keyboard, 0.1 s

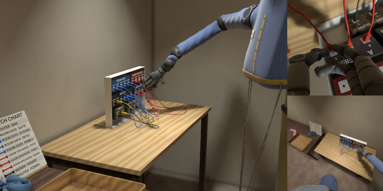R 14 570 2597, -64 74 21, -63 -34 -70, 0, tips 0 -26 172, 15 -1 170, -15 -25 119. Base. Camera 1573, 0 23 97, 100 0 0

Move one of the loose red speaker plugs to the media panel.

> a2 w1 l2
